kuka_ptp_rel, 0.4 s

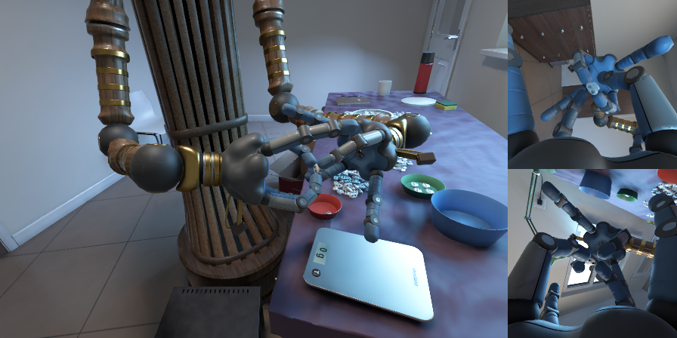R joints 63 16 -73 100 85 -65 -130, 659 2 218, 28 94 -21, -82 34 46, 18, tips 0 -18 163, 115 0 177, 0 20 164, -116 0 177. L joints -23 16 36 84 81 -99 134, 661 7 221, 7 -100 -1, 61 4 79, 30, tips 0 25 179, 142 0 161, 0 -25 179, -146 0 158. Torso joints 384. Camera 968 -260 446, -81 35 -48, 44 89 -9

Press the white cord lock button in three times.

R: GRIP(2.8)
L: PTP_REL {A1 0.03, A2 0.04, A3 0.00, A4 0.03, A5 -0.01, A6 -0.04, A7 0.07}
L: GRIP(25.3)
L: SET_thumb({thumb_x 0.0, thumb_y -2.9, thumb_z -1.0})
L: SET_index({index_x 1.0, index_y 0.0, index_z -1.2})
L: SET_middle({middle_x 0.1, middle_y 4.9, middle_z -2.0})
L: SET_ring({ring_x 1.5, ring_y 0.0, ring_z 1.5})
